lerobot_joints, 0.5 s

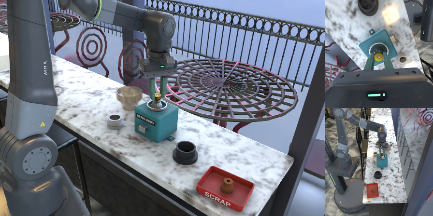R joints -13 18 90 0 71 113, 479 31 146, 0 0 -100, -99 16 0, 25. Torso joints 504. Camera -8 -663 574, 52 70 -49, 82 -57 4
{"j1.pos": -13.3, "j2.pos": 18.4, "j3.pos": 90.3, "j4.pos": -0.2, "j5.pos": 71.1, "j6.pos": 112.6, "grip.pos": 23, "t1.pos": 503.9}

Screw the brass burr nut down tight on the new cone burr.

{"j1.pos": -13.4, "j2.pos": 18.5, "j3.pos": 90.4, "j4.pos": -0.2, "j5.pos": 71.1, "j6.pos": 123.8, "grip.pos": 33, "t1.pos": 503.9}
